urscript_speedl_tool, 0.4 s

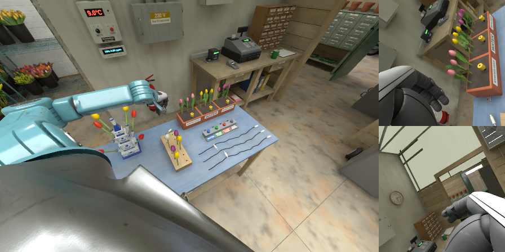R 361 -78 179, -33 22 92, 88 -28 38, 96, tips 15 -12 123, 21 106 124, 4 106 125. L -144 434 497, -15 98 16, -35 10 -93, 35, tips 15 -22 125, 21 -72 125, 4 -72 125. Base. Head 34 49. Camera 776, 0 75 66, 100 0 0

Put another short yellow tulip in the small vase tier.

speedl(in_tool([0.000, 0.000, 0.000, 0.00, 0.00, 0.00]), a=5) # right
rq_move(0) # right
set_thumb([0.000, 0.000, 0.000]) # right
set_index([0.000, 0.000, 0.000]) # right
set_middle([0.000, 0.000, 0.000]) # right
speedl(in_tool([0.085, 0.078, 0.041, 0.12, 0.00, 0.70]), a=5) # left
rq_move(161) # left
set_thumb([0.000, 0.000, 0.000]) # left
set_index([0.000, 0.000, 0.000]) # left
set_middle([0.000, 0.000, 0.000]) # left
set_base([0.000, 0.000, 0.000])
set_head([0.00, 0.00])
